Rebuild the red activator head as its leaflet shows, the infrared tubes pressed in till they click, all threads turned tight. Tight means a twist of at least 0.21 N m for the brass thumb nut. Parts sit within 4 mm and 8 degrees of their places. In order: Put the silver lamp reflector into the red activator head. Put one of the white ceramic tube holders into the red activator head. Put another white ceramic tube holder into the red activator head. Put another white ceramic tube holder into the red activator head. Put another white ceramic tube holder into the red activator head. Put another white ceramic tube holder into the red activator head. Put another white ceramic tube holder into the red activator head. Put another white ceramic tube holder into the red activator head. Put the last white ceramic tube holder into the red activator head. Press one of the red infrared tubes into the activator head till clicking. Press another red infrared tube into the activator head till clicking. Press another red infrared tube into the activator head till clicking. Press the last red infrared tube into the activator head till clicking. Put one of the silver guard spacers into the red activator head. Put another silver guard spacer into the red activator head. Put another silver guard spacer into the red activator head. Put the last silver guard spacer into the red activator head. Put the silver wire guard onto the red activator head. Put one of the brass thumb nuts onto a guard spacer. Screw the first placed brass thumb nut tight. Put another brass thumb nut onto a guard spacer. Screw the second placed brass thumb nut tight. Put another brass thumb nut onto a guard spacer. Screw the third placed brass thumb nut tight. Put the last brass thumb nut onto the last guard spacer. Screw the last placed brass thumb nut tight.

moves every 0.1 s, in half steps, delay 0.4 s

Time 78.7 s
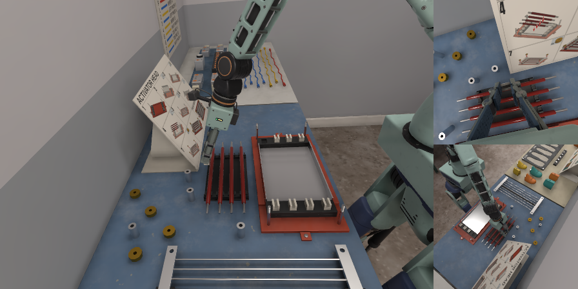C535 R490621417466594501504500600023e560482399

R590500561
R588500560
R587502558
R580504553
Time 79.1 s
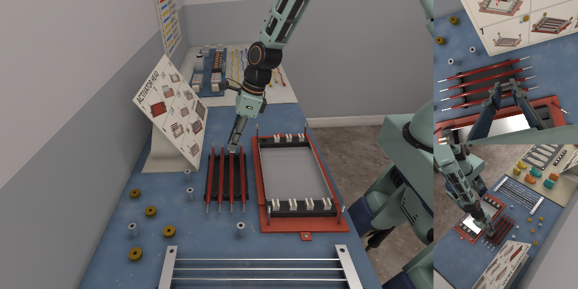C535 R511621431466594501504500600023e575480411

R558510538
R534512522
R515508510
hold
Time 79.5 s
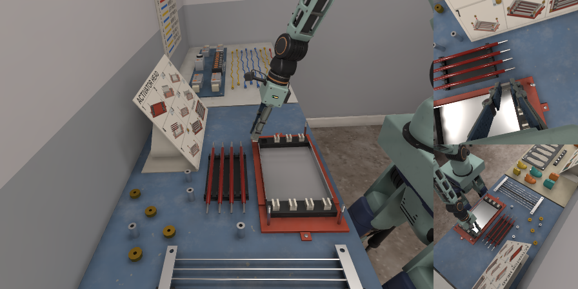C535 R530621443466594501504500600023e591479420

hold
hold
hold
hold
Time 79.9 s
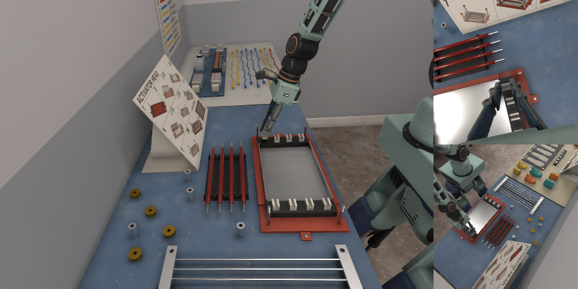C535 R534623446466594501504500600023e595481423

R499512502
R499524504
R499530504
R500526500
R502516501
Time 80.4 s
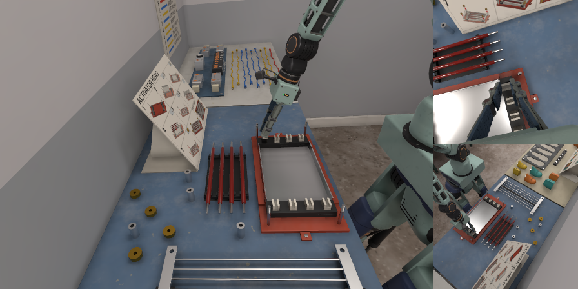C535 R534623446467594501504500600023e594481424

hold
R500502500
hold
R500502500498500499510
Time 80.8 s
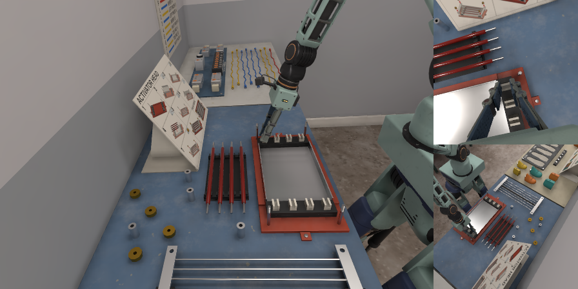C535 R534629447467594501504500600023e593485427

hold
R500502500500500500500
hold
R500498500
R500484500
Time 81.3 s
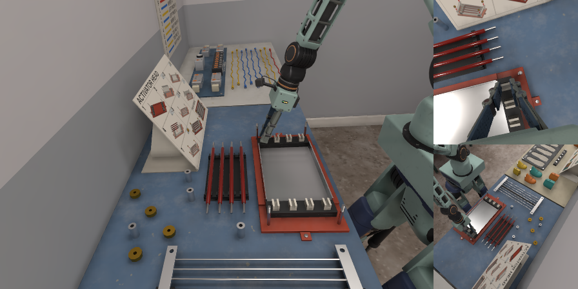C535 R534629447467594501504501600027e593485428

R499468497500502500500
R494460489499512497500e483464455
R487464480495524496497e464464443
R482478476493532495500
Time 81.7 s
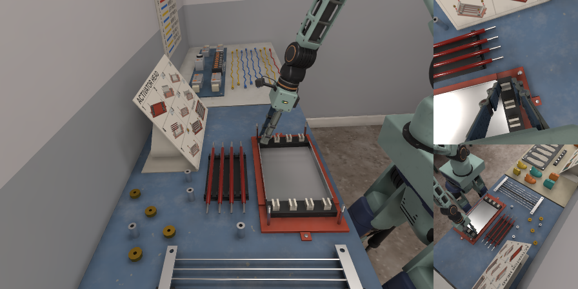C535 R534629447467594501504500600034e593484427

R483492472494536493497
R482500469494536493500
R480500469494538493500
R483500472494538493500
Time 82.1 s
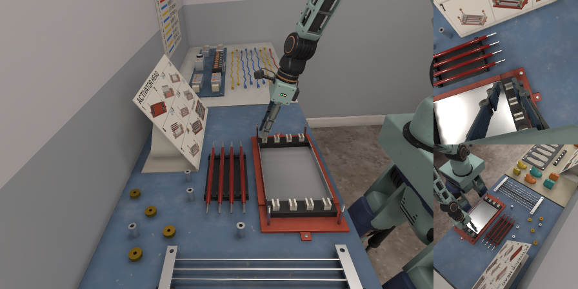C535 R533622445468595503513502599032e590478419

R482500469494536493500
R482500469494536493500
R481500471494538493496
R481500471494538493500
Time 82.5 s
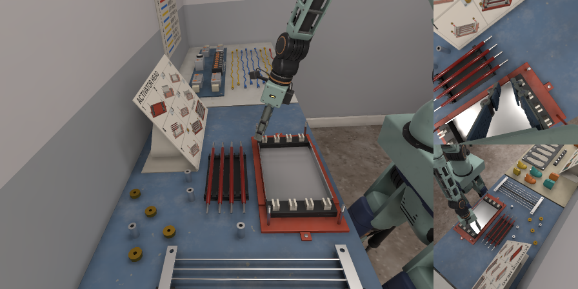C535 R529621438473596506540505592030e579476408

R482502469494536493495
R482502469492536493500
R482502469494536493500
R482500469494538493500
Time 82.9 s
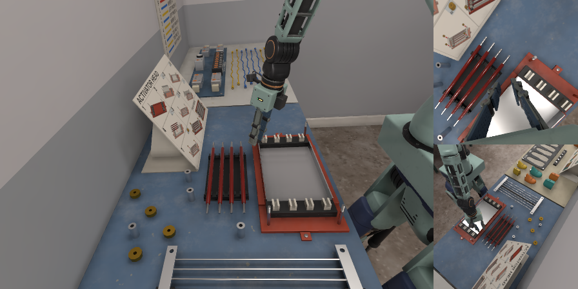C535 R524621431481598508567507574026e566475393

R482500469494538493500
R481500471494536493500
R482502469494536493497
R480502469494538493500
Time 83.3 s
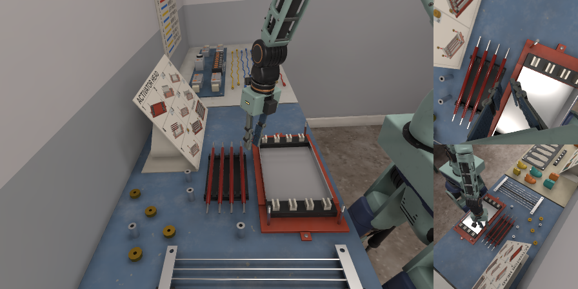C535 R520621424487599507585507552024e558478381

R480502469494538493497
R484504470493534495500
R485506473493532495500
R488514480495524496500
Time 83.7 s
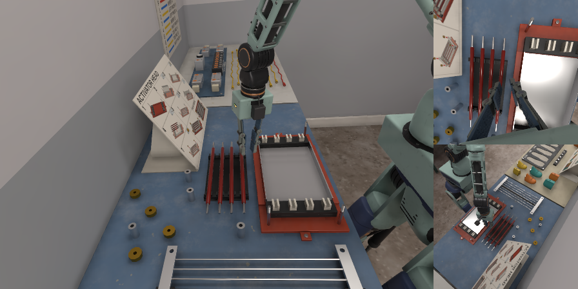C535 R516621417494600505597504526021e552481371

R492520488496514499500
R498514495498506499500
R500504500
hold
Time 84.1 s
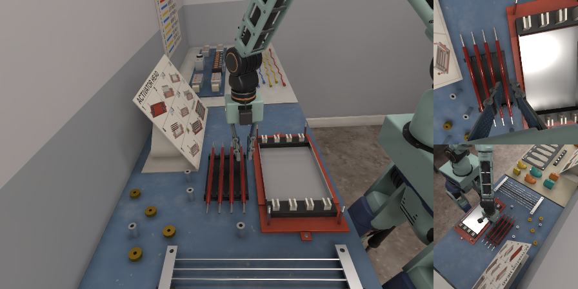C535 R512622411499600501600501500020e548485366

hold
R500510500
R498520499
R498532499
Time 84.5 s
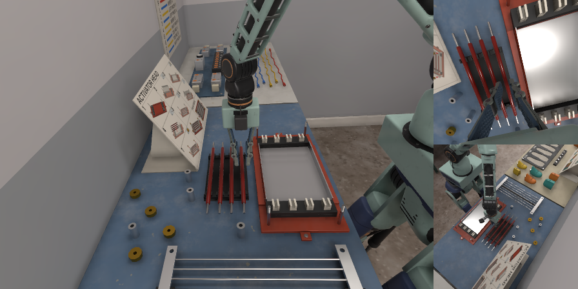C535 R512624410500600500600500496020e547486366

R498538499
R500534500
R500524500
R500512500
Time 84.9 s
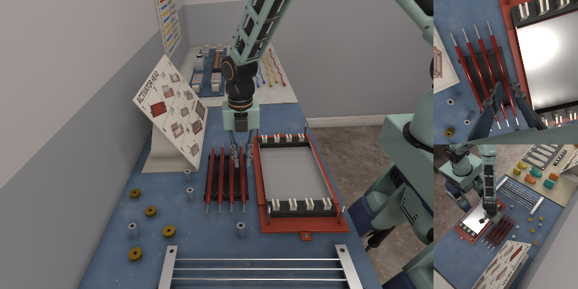C535 R511627410500600500600500496020e544489368

hold
hold
R500498500500500500480
hold
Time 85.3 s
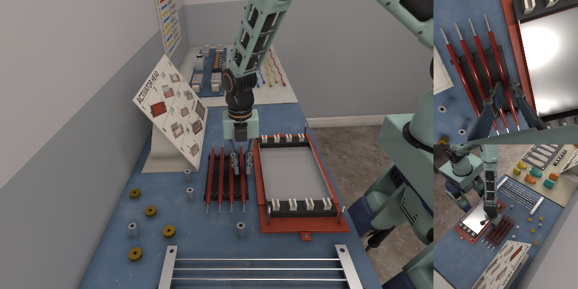C535 R511634410500600500600500496020e542492370

R500500500
hold
hold
hold
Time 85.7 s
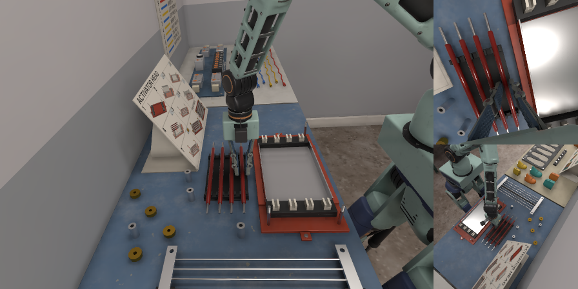C535 R511634410500600500600500496012e542492370

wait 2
R500484500
R504466500
R524450499
R548446498
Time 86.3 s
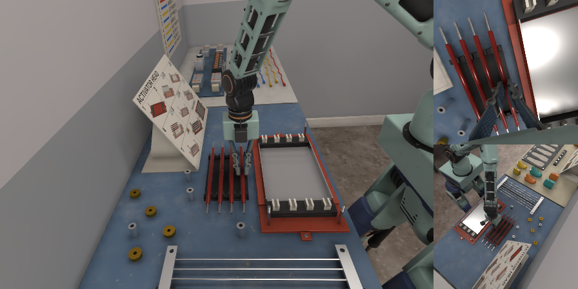C535 R511634410500600500600500496011e542492370

R577460496
R596480497
R600494498
R589502498
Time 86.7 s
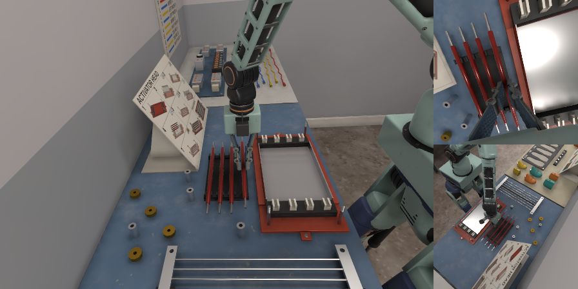C535 R514627410500600500600500496011e546487368

R565508498501500498500
R539512498
R518510498
R504504500
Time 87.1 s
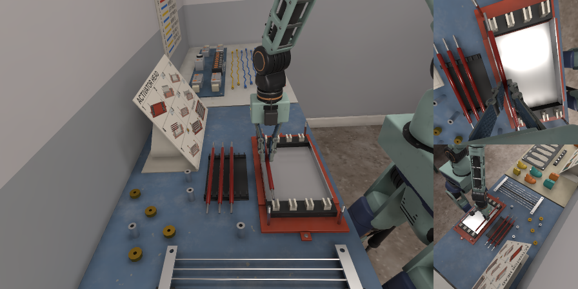C535 R535622409499600500600501496011e560475372

hold
hold
R498510499
R498520499498500499500
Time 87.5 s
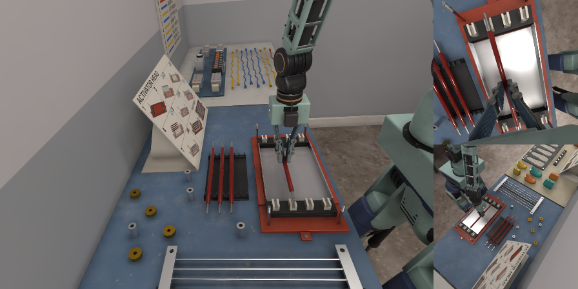C535 R542624409500600501600500496011e561475374

R498524499
R500522500
R502520501
R500516500
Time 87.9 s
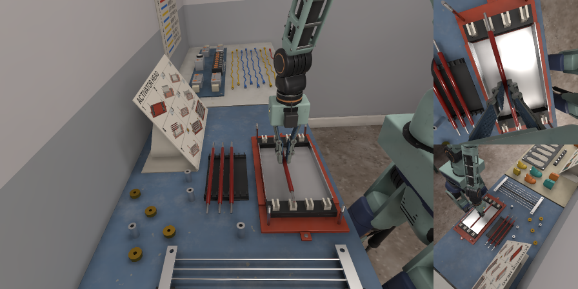C535 R542625409500600500600500496011e559476375

R500516500
R500522500
hold
hold
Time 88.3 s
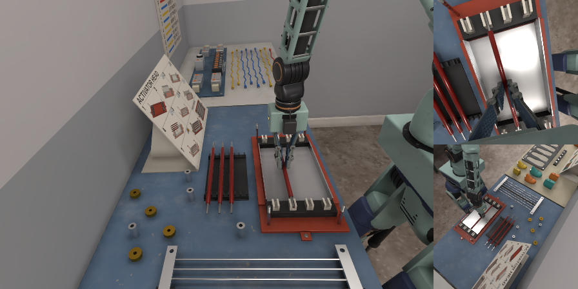C535 R542629409500600500600500496011e557478378

R500508500e492506493
R500496500e498500484
R500494500e502496490
Re502496494
